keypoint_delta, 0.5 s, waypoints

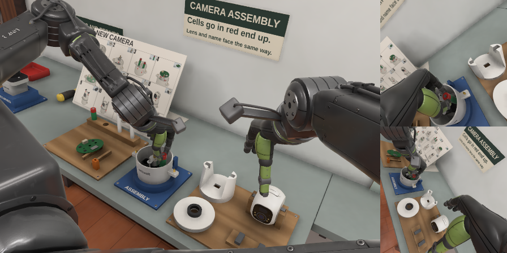R 152 369 432, 0 100 -1, -4 1 100, 96, tips 15 -12 123, 21 106 124, 4 106 125, -13 107 122, -28 104 102. L -36 508 627, -1 100 0, -46 0 -89, 5, tips 16 -32 123, 16 -60 125, 7 -45 63, -10 -43 56, -22 -42 51. Base. Camera 608, 4 55 83, 100 -7 0

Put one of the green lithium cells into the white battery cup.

R500500500500500500500500500 L500525500502500505497500495t502488496i501512496m500501500r500501500l500500500 B500500500
